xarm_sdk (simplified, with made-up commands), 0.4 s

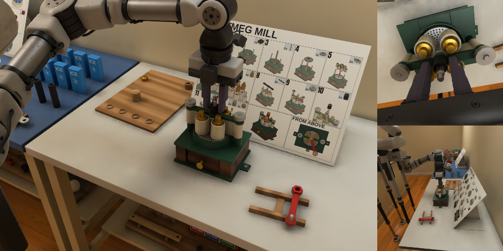R 589 -356 162, 0 0 -100, -17 -99 0, 28. Base. Camera -114 -543 645, 75 27 -60, 33 -95 -1
arm.set_servo_cartesian([589.1, -356.4, 162.3, -180.0, 0.1, -9.7])
arm.set_gripper_position(214)
base.move(0.0, 0.0, 0.0)

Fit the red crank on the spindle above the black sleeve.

arm.set_servo_cartesian([584.3, -368.6, 201.1, -180.0, 0.1, -9.7])
